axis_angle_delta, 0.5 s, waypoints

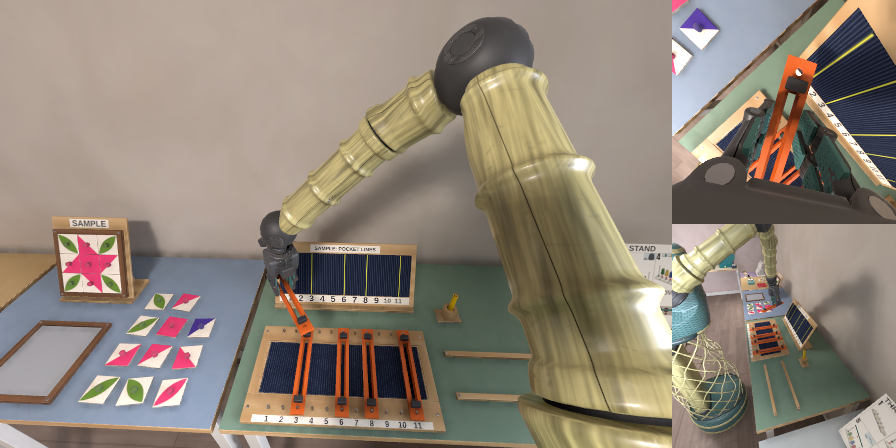R 718 42 213, 18 7 -98, 34 -94 0, 35. Base. Camera 136 -16 833, 80 -14 -59, -17 -99 0

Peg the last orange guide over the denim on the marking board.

position: -8.9 2.5 -12.1; rotation: 0.00 0.01 -1.00 30.6; gripper: 2.5
